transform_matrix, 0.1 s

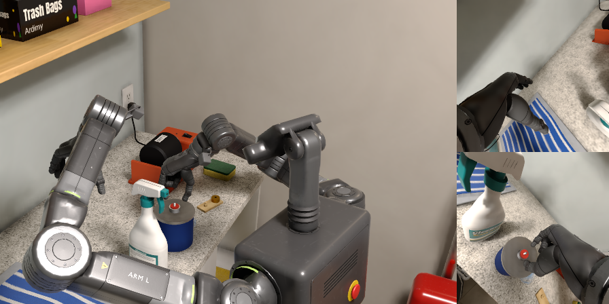R 450 -59 1027, 0 0 -100, 85 53 0, 22, tips 15 21 124, 15 73 126, 6 43 74, -10 41 65, -22 40 59. L 497 191 1169, 0 0 -100, -100 0 0, 96, tips 15 12 123, 21 -106 124, 4 -106 125, -13 -107 122, -28 -104 102. Base. Camera -387 833 1831, 53 -70 -48, -78 -62 5
right matrix: -0.532 0.846 0.000 0.450 0.846 0.532 0.000 -0.059 0.000 0.000 -1.000 1.027; gripper: 0.022; thumb: 0.015 0.021 0.124; index: 0.015 0.073 0.126; middle: 0.006 0.043 0.074; ring: -0.010 0.041 0.065; little: -0.022 0.040 0.059
left matrix: 0.001 -1.000 -0.002 0.497 -1.000 -0.001 0.000 0.191 0.000 0.002 -1.000 1.169; gripper: 0.096; thumb: 0.015 0.012 0.123; index: 0.021 -0.106 0.124; middle: 0.004 -0.106 0.125; ring: -0.013 -0.107 0.122; little: -0.028 -0.104 0.102
base: 0.000 0.000 0.000

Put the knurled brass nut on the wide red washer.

right matrix: -0.532 0.847 0.001 0.453 0.847 0.532 0.000 -0.071 -0.001 0.000 -1.000 1.050; gripper: 0.021; thumb: 0.015 0.022 0.124; index: 0.015 0.072 0.126; middle: 0.006 0.044 0.074; ring: -0.010 0.040 0.065
left matrix: 0.001 -1.000 -0.002 0.497 -1.000 -0.001 0.001 0.192 -0.001 0.002 -1.000 1.169
